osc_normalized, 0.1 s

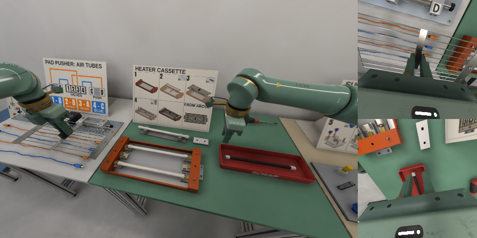R 436 -227 113, -1 0 -100, 94 -33 -1, 26. L 536 386 123, 0 0 -100, -33 -94 0, 14. Base. Head -8 43. Camera 171 -11 474, 73 -10 -68, -13 -99 0

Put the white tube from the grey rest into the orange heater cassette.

[0.064, 0.121, 0.002, 0.000, 0.000, 0.000, 0.50, 0.000, 0.000, 0.000, 0.000, 0.000, 0.000, 1.00, 0.000, 0.000, 0.000, 0.000, 0.000]
